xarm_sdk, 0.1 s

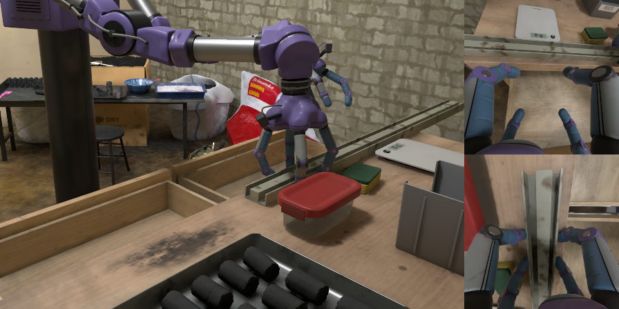R 794 -356 873, 10 -6 -99, -28 95 -9, 77, tips 0 -50 178, 47 5 177, 5 47 177, -46 -4 177. L 814 42 911, 56 -46 -69, 10 -79 60, 122, tips 0 71 179, 70 0 179, 0 -70 179, -70 0 179. Camera 903 -1337 1297, -24 90 -37, 96 27 4
right.set_servo_cartesian([793.7, -356.3, 872.7, -175.0, 4.8, -163.0])
right.set_gripper_position(335)
right.move_thumb(0.0, -49.7, 178.1)
right.move_index(46.9, 5.0, 177.4)
right.move_middle(5.0, 46.8, 177.4)
right.move_ring(-46.3, -3.9, 177.4)
left.set_servo_cartesian([814.2, 41.6, 911.0, 138.8, -23.6, 26.3])
left.set_gripper_position(530)
left.move_thumb(0.0, 71.0, 179.0)
left.move_index(70.4, 0.0, 178.6)
left.move_middle(0.1, -70.4, 178.6)
left.move_ring(-70.4, 0.0, 178.6)

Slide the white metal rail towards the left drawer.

right.set_servo_cartesian([793.8, -356.3, 873.7, -174.9, 5.0, -163.1])
right.set_gripper_position(255)
right.move_thumb(0.0, -20.2, 165.8)
right.move_index(8.9, -3.0, 159.4)
right.move_middle(-3.0, 9.8, 159.4)
right.move_ring(-9.8, 1.4, 159.6)
left.set_servo_cartesian([814.2, 41.8, 911.1, 138.8, -23.6, 26.3])
left.set_gripper_position(532)
left.move_thumb(0.0, 70.4, 178.2)
left.move_index(70.8, 0.0, 178.6)
left.move_middle(0.0, -70.8, 178.6)
left.move_ring(-70.8, 0.0, 178.6)
